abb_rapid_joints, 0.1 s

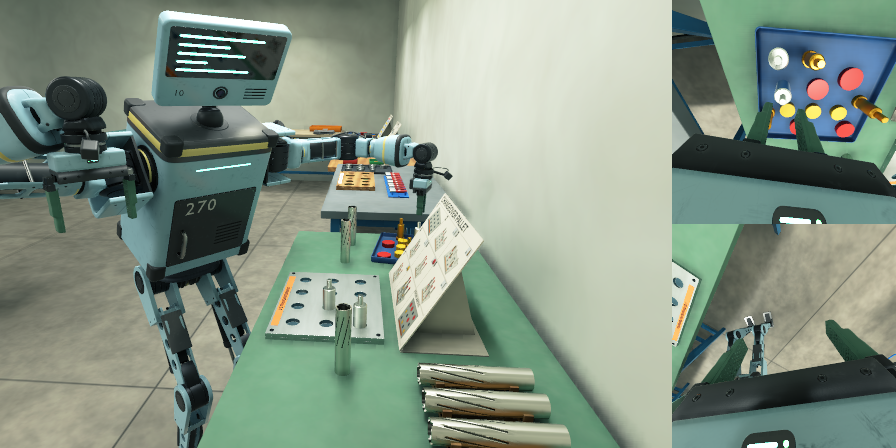R joints 144 80 -86 121 -67 114 -133, 346 -392 317, 1 1 -100, -1 -100 -1, 110. L joints 105 91 -80 81 90 -91 11, 378 666 136, -1 0 -100, 35 -94 0, 32. Torso joints 428. Base. Camera 1167 -651 542, -64 71 -29, 73 68 2
T_ROB_R: MoveAbsJ [143.5,79.6,-86.3,120.8,-67.3,113.8,-133.0], vmax, fine, tool0;
T_ROB_R: g_MoveTo 110.0;
T_ROB_L: MoveAbsJ [104.8,91.1,-80.4,81.4,90.1,-90.6,10.7], vmax, fine, tool0;
T_ROB_L: g_MoveTo 32.3;
Set_torso [428.0];
Set_base [0.0,0.0,0.0];

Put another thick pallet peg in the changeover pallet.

T_ROB_L: MoveAbsJ [104.4,91.0,-80.6,81.0,90.0,-89.9,10.4], vmax, fine, tool0;
Set_base [0.0,-0.1,0.0];
